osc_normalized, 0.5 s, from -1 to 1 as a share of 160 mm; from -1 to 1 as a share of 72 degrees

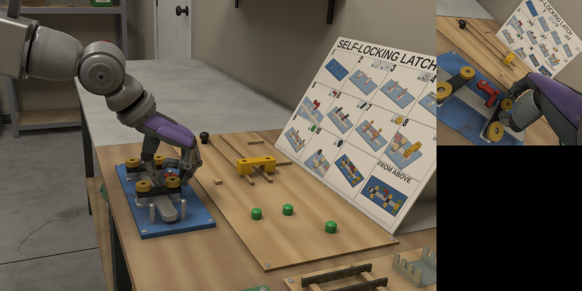R 376 548 47, 0 -2 -100, 41 91 -2, 29, tips 15 25 122, 24 70 123, 6 69 123, -9 31 78, -18 32 70. Base. Camera 919 89 376, -64 68 -35, 72 69 3

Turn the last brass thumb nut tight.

[0.000, -0.003, -0.001, 0.003, -0.002, 0.763, 0.38, 0.000, 0.000, 0.000, 0.000, 0.000, 0.000, 0.000, 0.000, 0.000, 0.000, 0.000, 0.000, 0.000, 0.000, 0.000, 0.000, 0.000, 0.000]
